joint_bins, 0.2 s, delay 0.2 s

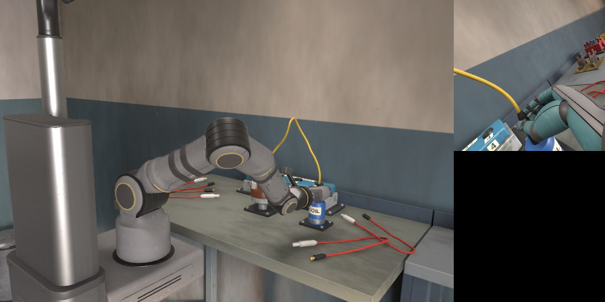R joints 84 55 57 114 147 37 -121, 578 -208 120, 86 48 -18, 50 -87 4, 7, tips 13 30 103, 18 50 105, 2 50 105. Torso joints 519. Base. Camera -480 -706 463, 76 62 -19, 64 -77 1

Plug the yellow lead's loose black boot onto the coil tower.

128 128 128 128 128 128 128 45 128 125 128 128 129 128 128 130 128 128 128 128 128
